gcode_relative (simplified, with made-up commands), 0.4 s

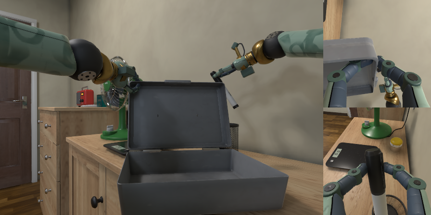R 424 -559 1052, 93 13 -35, 17 -98 8, 12, tips 0 -14 96, 0 9 97. L 490 -304 1018, 43 -90 -8, 7 -5 100, 0, tips 0 1 95, 0 -9 96. Head -40 0. Camera 107 -61 955, 76 -64 -1, -64 -76 0

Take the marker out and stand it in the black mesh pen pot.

T1 G91 G1 X22.5 Y-25.4 Z-23.1 A8.5 B-8.2 C-9.8 S0.0
